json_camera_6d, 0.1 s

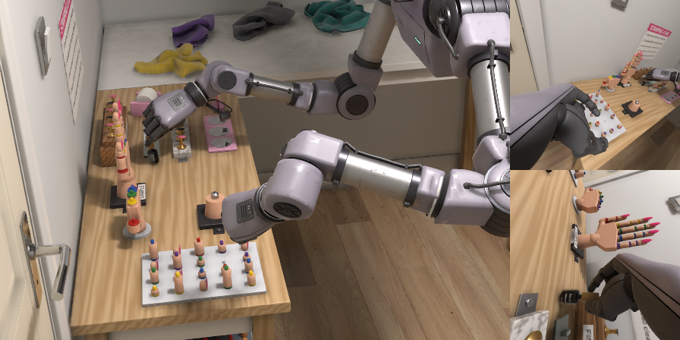R -248 -74 2031, -62 56 55, -50 25 -83, 6, tips 15 31 125, 22 60 126, 5 43 69, -11 41 62, -27 38 56. L 1 81 1473, 23 27 94, 97 -12 -21, 23, tips 15 -20 125, 23 -73 125, 5 -43 74, -11 -40 66, -27 -38 59. Base. Camera 949, -5 -88 -47
{"right": {"position": [-0.248, -0.074, 2.031], "rotation": [0.599, 0.790, -0.131, -0.504, 0.245, -0.828], "gripper": 0.006, "thumb": [0.015, 0.031, 0.125], "index": [0.022, 0.060, 0.126], "middle": [0.005, 0.043, 0.069], "ring": [-0.011, 0.041, 0.062], "little": [-0.027, 0.038, 0.056]}, "left": {"position": [0.001, 0.081, 1.473], "rotation": [-0.055, -0.956, 0.288, 0.971, -0.118, -0.207], "gripper": 0.023, "thumb": [0.015, -0.020, 0.125], "index": [0.023, -0.073, 0.125], "middle": [0.005, -0.043, 0.074], "ring": [-0.011, -0.040, 0.066], "little": [-0.027, -0.038, 0.059]}, "base": [0.000, 0.000, 0.000]}

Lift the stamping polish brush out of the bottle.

{"right": {"position": [-0.248, -0.074, 2.031], "rotation": [0.599, 0.790, -0.131, -0.504, 0.245, -0.828], "gripper": 0.014, "thumb": [0.014, 0.024, 0.125], "index": [0.022, 0.068, 0.126], "middle": [0.005, 0.043, 0.071], "ring": [-0.011, 0.041, 0.064], "little": [-0.027, 0.038, 0.057]}, "left": {"position": [0.001, 0.081, 1.473], "rotation": [-0.055, -0.956, 0.288, 0.971, -0.118, -0.207], "gripper": 0.024, "thumb": [0.014, -0.020, 0.124], "index": [0.023, -0.074, 0.125], "middle": [0.005, -0.043, 0.074], "ring": [-0.011, -0.040, 0.066], "little": [-0.027, -0.038, 0.059]}, "base": [0.000, 0.000, 0.000]}
